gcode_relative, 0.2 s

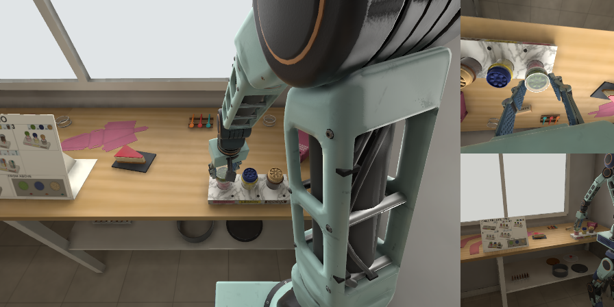R 434 157 971, 28 10 -96, -34 94 1, 58. Base. Camera -1 135 1534, 67 0 -74, 0 -100 0

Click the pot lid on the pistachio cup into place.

G91 G1 X-0.1 Y0.1 Z-3.1 A0.0 B-0.5 C0.0 S68.6
